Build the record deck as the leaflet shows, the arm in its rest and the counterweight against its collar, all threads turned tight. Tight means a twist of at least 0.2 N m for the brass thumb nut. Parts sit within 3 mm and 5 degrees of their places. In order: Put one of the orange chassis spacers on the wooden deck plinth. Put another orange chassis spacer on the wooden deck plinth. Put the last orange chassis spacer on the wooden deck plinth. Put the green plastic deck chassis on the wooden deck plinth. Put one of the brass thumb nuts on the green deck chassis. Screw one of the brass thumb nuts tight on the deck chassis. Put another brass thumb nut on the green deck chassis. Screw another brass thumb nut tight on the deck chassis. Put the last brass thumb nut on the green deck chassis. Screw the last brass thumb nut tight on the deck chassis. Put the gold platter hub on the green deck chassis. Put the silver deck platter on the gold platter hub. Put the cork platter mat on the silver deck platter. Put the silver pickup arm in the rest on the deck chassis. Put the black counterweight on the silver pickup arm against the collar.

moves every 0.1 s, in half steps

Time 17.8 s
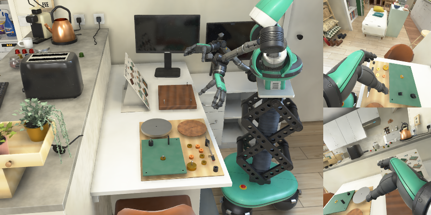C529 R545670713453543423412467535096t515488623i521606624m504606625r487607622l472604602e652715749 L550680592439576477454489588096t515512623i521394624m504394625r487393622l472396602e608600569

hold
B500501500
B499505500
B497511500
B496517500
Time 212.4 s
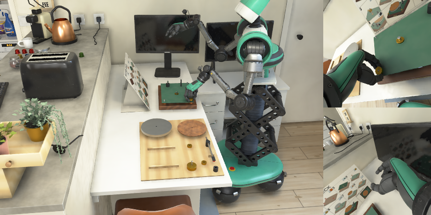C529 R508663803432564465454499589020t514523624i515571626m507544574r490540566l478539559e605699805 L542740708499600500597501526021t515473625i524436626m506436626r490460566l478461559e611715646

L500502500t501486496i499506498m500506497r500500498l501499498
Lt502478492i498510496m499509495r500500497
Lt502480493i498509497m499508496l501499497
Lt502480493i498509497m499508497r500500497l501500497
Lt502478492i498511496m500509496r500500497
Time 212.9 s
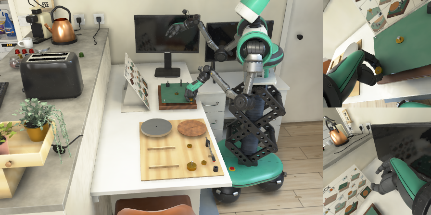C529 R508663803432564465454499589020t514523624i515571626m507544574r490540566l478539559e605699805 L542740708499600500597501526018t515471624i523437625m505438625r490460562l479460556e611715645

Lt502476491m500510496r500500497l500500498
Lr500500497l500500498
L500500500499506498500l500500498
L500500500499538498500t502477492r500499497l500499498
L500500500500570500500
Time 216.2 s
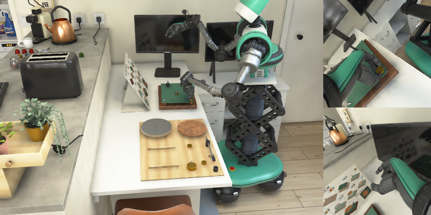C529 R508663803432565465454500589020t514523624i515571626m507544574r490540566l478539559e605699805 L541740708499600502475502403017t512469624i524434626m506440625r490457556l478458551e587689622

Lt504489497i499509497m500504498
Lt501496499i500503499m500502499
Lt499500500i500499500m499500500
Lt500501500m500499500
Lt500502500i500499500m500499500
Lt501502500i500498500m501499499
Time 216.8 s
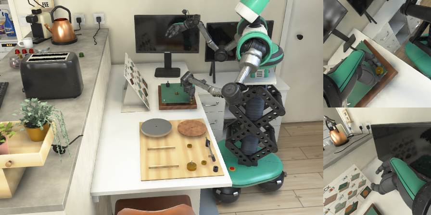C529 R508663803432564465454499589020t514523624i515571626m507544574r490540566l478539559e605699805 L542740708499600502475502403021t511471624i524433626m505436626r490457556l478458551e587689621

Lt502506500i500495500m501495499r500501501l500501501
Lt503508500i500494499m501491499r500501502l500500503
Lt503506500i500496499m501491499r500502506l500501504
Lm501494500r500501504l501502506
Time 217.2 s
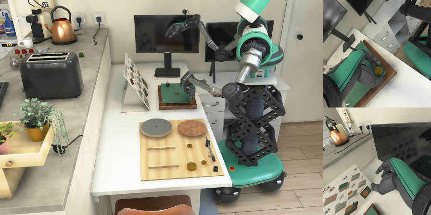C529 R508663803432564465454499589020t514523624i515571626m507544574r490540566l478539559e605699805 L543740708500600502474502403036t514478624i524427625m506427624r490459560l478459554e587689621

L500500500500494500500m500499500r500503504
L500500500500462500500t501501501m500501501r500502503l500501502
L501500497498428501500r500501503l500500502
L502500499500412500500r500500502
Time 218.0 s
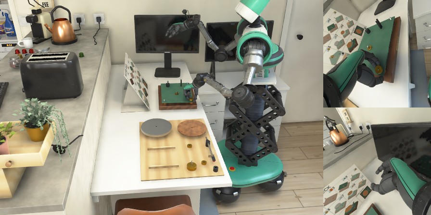C529 R508663803432565465454499589020t514523624i515571626m507544574r490540566l478539559e605699805 L543740708500600501568501427036t515479625i524428625m506427625r490460566l479461559e599690615

L498498501499408503500
L500498500498408501500
L500498500498412501500
L500498500498444501500
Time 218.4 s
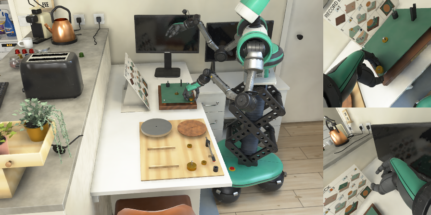C529 R508663803432564465454499589020t514523624i515571626m507544574r490540566l478539559e605699805 L543740708499600501598501481036t515479625i524428625m506427625r490460566l479461560e608705627

L501500502498478501500
hold
hold
L499500503
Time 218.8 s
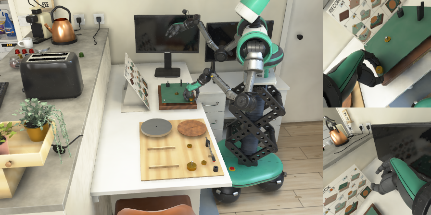C529 R508663803432564465454499589020t514523624i515571626m507544574r490540566l478539559e605699805 L543740708499600500599501485036t515479625i524428625m506427625r490460566l479461560e608707630

L497500507t500496500i500502501m500503500
Lt500494500i500507501m500509500
L499500503i500510500m500510500
Lt500494500i500507500m500505500
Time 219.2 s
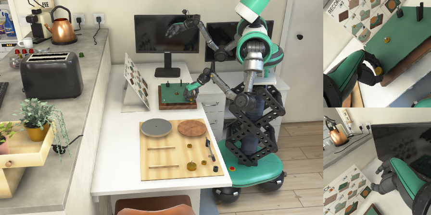C529 R508663803432564465454499589020t514523624i515571626m507544574r490540566l478539559e605699805 L542740709499600500599501485023t515474625i524436626m506435626r490460566l479461560e608707631

Lt500495500i500504500m500504500
Lt500498499m500502499
Lt501487496i499508497m500508497r500500499l500500499
Lt502476491i498513495m499513494r500500497l500500497
Lt503475491i498513495l501500497
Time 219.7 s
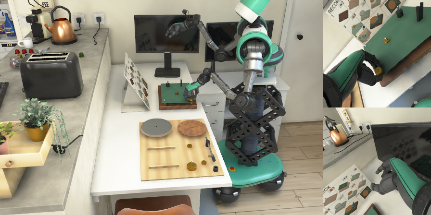C529 R508663803432565465454499589020t514523624i515571626m507544574r490540566l478539559e605699805 L542740709499600500599501485019t515471624i524438625m506437625r490460564l479461558e608707631

Lt502476492m499513495r500500497
Lr500500497l501499497
Lm500512495
Lt501478493m500511496r500500497
Lt501480494i498510497m500510496r500500497l500500498
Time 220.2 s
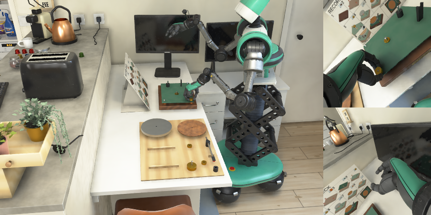C529 R508663803432564465454499589020t514523624i515571626m507544574r490540566l478539559e605699805 L542740709499600500599501485018t515471624i524438625m506437625r490460561l479460555e608707631

Lt501481494m500509496l500500498
Lt501482494i498509497r500499497l500500498
Lt501483495l500499498
Lt501484495m500508496
Lm500508497r499499499
Ll500499499
hold
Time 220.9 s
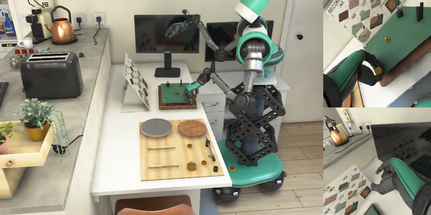C529 R508663803432564465454499589020t514523624i515571626m507544574r490540566l478539559e605699805 L542740709499600500599501485019t515471624i524438625m506437625r490459557l479459551e608707631

L502498499500520500500t500483495m500509497r500498499
L502498499500558500500
L503498498500572500500
L502496496500558500500
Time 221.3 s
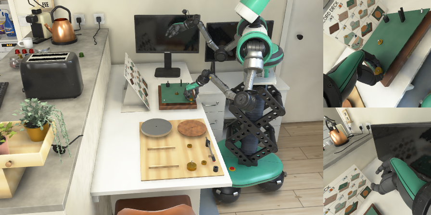C529 R508663803432564465454499589020t514523624i515571626m507544574r490540566l478539559e605699805 L543740709499600500589501454018t518471624i524438625m506437626r490457556l478458551e605701623

L501496497502544499500
L502498499502538499500t497484495
L503498501501536502500
L504498500500538500500t495485496m500507497
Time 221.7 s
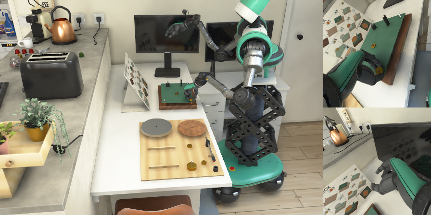C529 R508663803432565465454499589020t514523624i515571626m507544574r490540566l478539559e605699805 L542740708498600500572501431018t518471624i524437625m506438625r490457556l478458551e602694617

L504498500500538500500
L506498501502538499500
L504498500502538499500t494486496
L501498497500536500500i499508498
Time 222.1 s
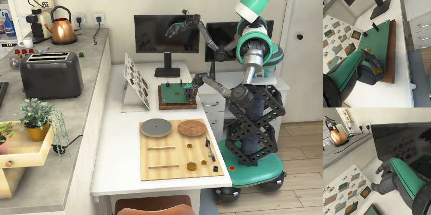C529 R508663803432564465454499589020t514523624i515571626m507544574r490540566l478539559e605699805 L543740709499600501551501414018t518470624i524438625m506436626r490457556l478458551e598689615

L501498497500536500500t493488496i499507498
L501498497500538500500
L501498497500538500500t494489496m501508497
L503498498500538500500t496489497m501507497
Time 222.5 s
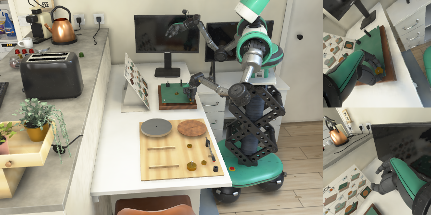C529 R508663803432565465454499589020t514523624i515571626m507544574r490540566l478539559e605699805 L543740708499600501530502405019t515471624i524437626m505437626r490457556l478458551e594686615

L503498498499538498500
L501500497499538498500t497488496m500509496
L500500496500536500500
L501500497500536500500
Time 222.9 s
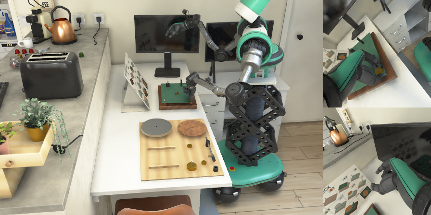C529 R508663803432564465454499589020t514523624i515571626m507544574r490540566l478539559e605699805 L543740708499600502501502400019t513471624i524438625m506436626r490457556l478458551e590686617

L502498496500538500500t500487496m500510496
L502498496499538498500t500484495i498509497m500510496
L503500498499530498500t500483495i498511497m500511496
L505500497t499482494i498512496
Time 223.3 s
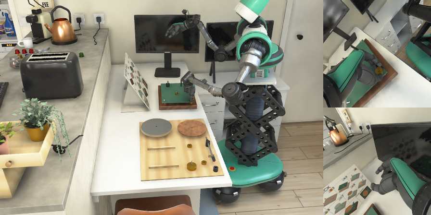C529 R508663803432565465454499589020t514523624i515571626m507544574r490540566l478539559e605699805 L543740708500600502476502403019t515471624i524437626m506436626r490457556l478458551e587688621

hold
Li498509497m499512495
hold
Lt500491498i499504499m500506498
Lt501500500i501500500m501500500
Lt500501500i500499500m500499500
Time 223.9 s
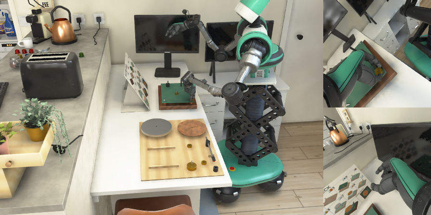C529 R508663803432564465454499589020t514523624i515571626m507544574r490540566l478539559e605699805 L543740708500600502475502403020t514472624i524438625m507434626r490457556l478458551e587688621

Lt500502500i500499500m500499500
Lt500502500i500498500m500499500
Lt500503500i500498500m500498500
Lt500507500i500490500m500492499r500501504l500501503
Lt501505500i500491500
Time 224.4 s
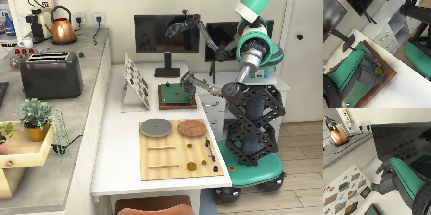C529 R508663803432564465454499589020t514523624i515571626m507544574r490540566l478539559e605699805 L543740708500600502475502403028t514475624i524434625m507431626r490457556l478459551e586688621

Li500493500m499496499r500502507l501502506
L500498500i500498500l500501503
L500498500500480500500m500502500r500500504
L500500500498444501500r500500502l500500502
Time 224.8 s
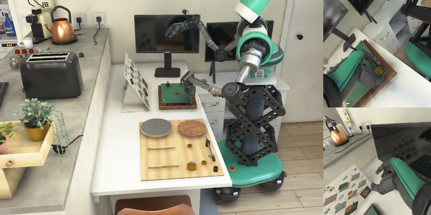C529 R508663803432564465454499589020t514523624i515571626m507544574r490540566l478539559e605699805 L543740708500600501480501402036t515478624i524428625m506427625r490459563l478460556e587688620

L500500500498420501500m500501500r500500502
L502498499501410502500
L503498501501408502500r500500502l500500502
L501500502501410502500r500501501
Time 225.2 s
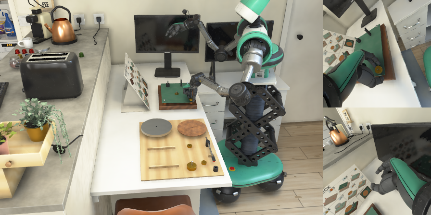C529 R508663803432564465454499589020t514523624i515571626m507544574r490540566l478539559e605699805 L543740707500600500541500409036t515479624i524428625m506428625r490459565l478460558e595686613

L499500503501410502500
L500498500501408502500
L500496500501406502500
L501498502498406501500
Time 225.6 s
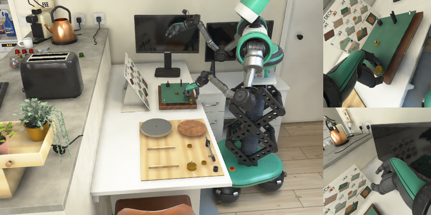C529 R508663803432565465454499589020t514523624i515571626m507544574r490540566l478539559e605699805 L543740708499600501588501453036t515479624i524428625m506428625r490460566l478460559e604697620

L501498502498428501500
L501498502498464501500
hold
hold
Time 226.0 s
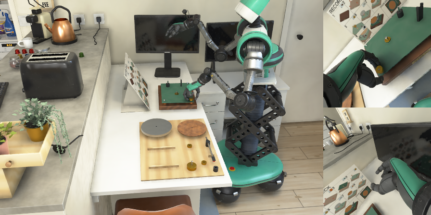C529 R508663803432564465454499589020t514523624i515571626m507544574r490540566l478539559e605699805 L543739708499600500599501485036t515479624i524428625m506428625r490460566l478460559e607705628

hold
L498502504
L495506508t500498501i500503500m500503500
L497504507t500493501i500509500m500509500
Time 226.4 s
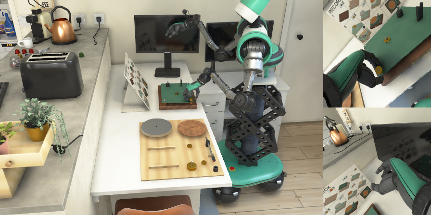C529 R508663803432564465454499589020t514523624i515571626m507544574r490540566l478539559e605699805 L543740709499600500599501484035t515478624i524428625m506428625r490460566l478460559e606706629

Lt500497500i499502500m500502500
L500500500t501485496i499508498m500508497r500499498l501500499
Lt503472491i498514496m500513495r500500497l501500497
Lt504465485i498519494m499518493r500500497
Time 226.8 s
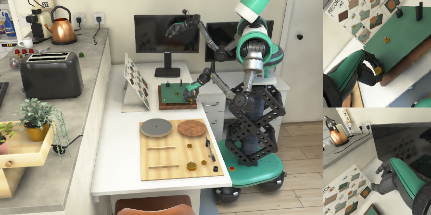C529 R508663803432564465454499589020t514523624i515571626m507544574r490540566l478539559e605699805 L543740709499600500599501484020t515470623i523436624m506435624r490460564l479460558e606706630

Lr500500497
Lt503467485m499516493r500500497l501500498
Lr500500497l501499498
Lt503468486r500500497l500499498
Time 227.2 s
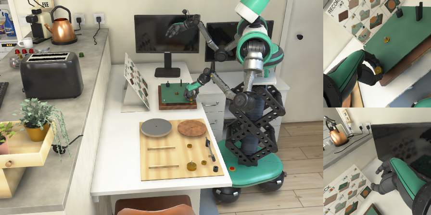C529 R508663803432564465454499589020t514523624i515571626m507544574r490540566l478539559e605699805 L543740709499600500599501484017t516469624i524437625m505437624r490460561l479460556e606706630

Lt503470487i498514495m500514494r500500497l500500498
L498498501500506500500t502473489i498513496m500512495l500500498
L500498500500538500500t502475490i498512496r500499498l500499498
L500498500500570500500t501477491i498511497m501511496l500499498
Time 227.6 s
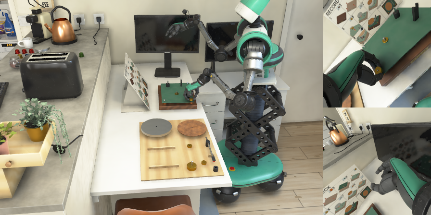C529 R508663803432564465454499589020t514523624i515571626m507544574r490540566l478539559e605699805 L543740709499600499596501474017t516469624i524437625m505436624r491460558l479460553e605704627

L500498500500568500500t500478492i498510497m501510496
L499498498503550501500t498479492i498509497r499499499l500499499
L502498499503540501500t495479493
L502498499500536500500t494480493r499499499
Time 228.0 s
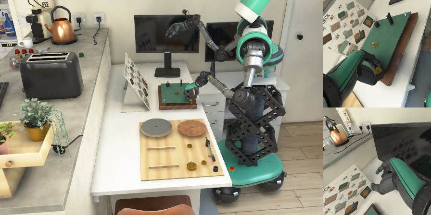C529 R508663803432564465454499589020t514523624i515571626m507544574r490540566l478539559e605699805 L543740709498600500578502438017t521468623i524437625m505436625r490459557l478458551e602694618

L502498499500536500500t493479492i498510497m501511496r500498499
L502498499500538500500
L498498497500538500500t492479492m500513495
L497498495500536500500
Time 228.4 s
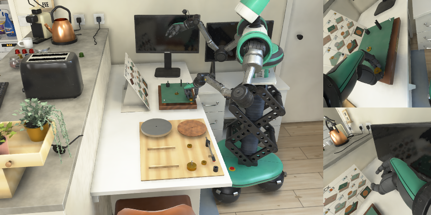C529 R508663803432564465454499589020t514523624i515571626m507544574r490540566l478539559e605699805 L544740709499600500559501419015t521467623i523439624m506435625r490457556l478458551e598689615

L497498495500536500500t491481492i499506497
L497498495500536500500
L498498497500538500500t489482493i500507498
L498498497500538500500t489481493i499508498m501514494
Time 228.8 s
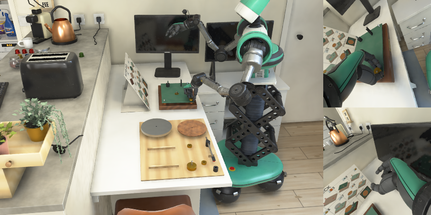C529 R508663803432564465454499589020t514523624i515571626m507544574r490540566l478539559e605699805 L544740709499600501536501407013t520466623i523441623m506435625r490457556l478458551e594685614

L494496494500536500500t490480492m500515493
L493496493500536500500t490481492i499503499
L491498494500536500500t488484493i500502499m500512495
L491496496500536500500t489487494i501500500m500513494
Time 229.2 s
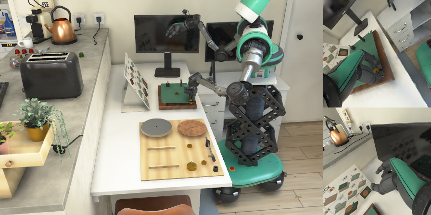C529 R508663803432564465454499589020t514523624i515571626m507544574r490540566l478539559e605699805 L545740708500600501510501401009t518463622i522444623m506435625r490457556l478458551e591685615

L491496496501536502500t490491496i500501500m500512495
L490496499499536503500t490492496i499500500m499511495
L490496499498536501500t491493497m499509496
L490494499500534500500t499489497i500501500m498509498
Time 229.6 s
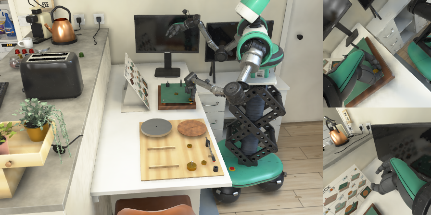C529 R508663803432564465454499589020t514523624i515571626m507544574r490540566l478539559e605699805 L545740708500600501487501401007t518463622i522444623m507438624r490457556l478458551e588686618

L490494499501522502500
Lm499508498
Lt496493498
L493498500500500500500t495499500i500500501m500507498
